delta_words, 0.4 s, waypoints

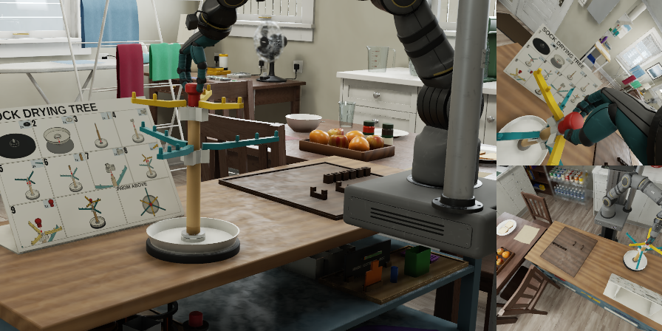R -103 164 1472, 0 100 -1, -59 1 81, 28, tips 12 18 104, 18 58 105, 4 58 106. Base. Camera 495, 0 21 98, 100 -2 0

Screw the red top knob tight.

R down 1 tipaway 1 cw 29 close 15t503512498i499492498m500495499 B500500500
